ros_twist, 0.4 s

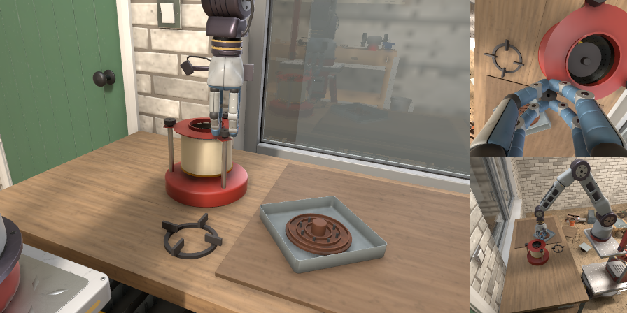R 733 -67 183, 1 0 -100, 95 30 1, 0, tips 19 -5 147, 18 6 147, -18 5 147, -18 -6 146. Camera 119 -330 402, 86 33 -39, 38 -93 4

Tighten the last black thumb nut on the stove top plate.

twist: {linear: {x: 0.001, y: 0.000, z: -0.001}, angular: {x: 0.02, y: 0.00, z: -2.25}}
gripper: {position: 0.000}
thumb: {thumb_x: 0.000, thumb_y: 0.000, thumb_z: 0.000}
index: {index_x: 0.000, index_y: 0.000, index_z: 0.000}
middle: {middle_x: 0.000, middle_y: 0.000, middle_z: 0.000}
ring: {ring_x: 0.000, ring_y: 0.000, ring_z: 0.000}
